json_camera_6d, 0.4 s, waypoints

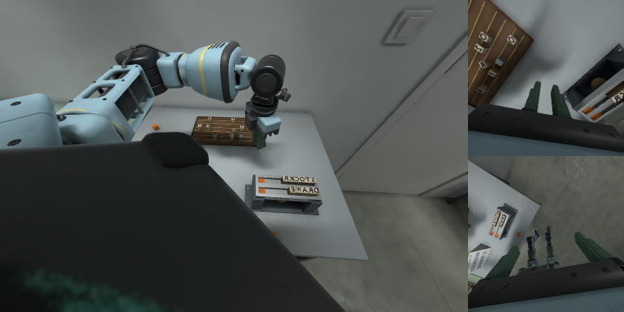R 315 65 56, 0 63 78, 65 59 -48, 110. L 77 -45 507, 0 63 77, 41 71 -58, 22. Base. Head 50 51. Camera 478, 0 -63 -78
{"right": {"position": [0.315, 0.065, 0.056], "rotation": [0.761, -0.507, 0.406, 0.649, 0.594, -0.476], "gripper": 0.110}, "left": {"position": [0.077, -0.045, 0.507], "rotation": [0.913, -0.316, 0.257, 0.407, 0.708, -0.577], "gripper": 0.022}, "base": [0.000, 0.000, 0.000], "head": [0.865, 0.893]}

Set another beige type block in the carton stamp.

{"right": {"position": [0.315, 0.065, 0.056], "rotation": [0.761, -0.506, 0.406, 0.649, 0.594, -0.476], "gripper": 0.110}, "left": {"position": [0.017, -0.119, 0.606], "rotation": [0.617, -0.610, 0.497, 0.787, 0.479, -0.389], "gripper": 0.022}, "base": [0.000, 0.000, 0.000], "head": [0.863, 0.892]}
